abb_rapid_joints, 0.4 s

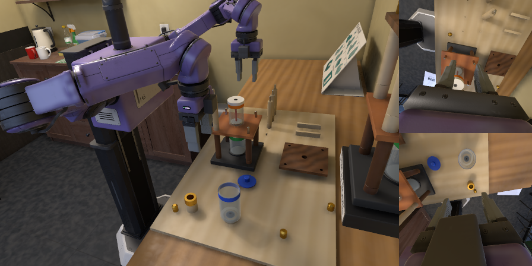R joints 136 61 60 112 -28 -115 83, 445 -269 265, 0 0 -100, 0 -100 0, 70. L joints 121 33 79 97 -26 -114 11, 470 92 286, 0 0 -100, 100 1 0, 42. Torso joints 717. Base. Camera 696 -769 627, -38 76 -53, 92 39 -10
T_ROB_R: MoveAbsJ [136.3,61.3,60.4,111.7,-28.4,-114.6,83.4], vmax, fine, tool0;
T_ROB_R: g_MoveTo 70.4;
T_ROB_L: MoveAbsJ [121.0,32.5,79.5,97.1,-25.6,-114.4,11.4], vmax, fine, tool0;
T_ROB_L: g_MoveTo 42.1;
Set_torso [716.6];
Set_base [0.0,0.0,0.0];

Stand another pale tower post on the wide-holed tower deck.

T_ROB_R: MoveAbsJ [136.5,61.3,60.4,111.7,-28.2,-114.8,83.4], vmax, fine, tool0;
T_ROB_L: MoveAbsJ [113.6,44.5,77.9,95.6,-35.2,-114.0,-2.4], vmax, fine, tool0;
Set_torso [715.6];
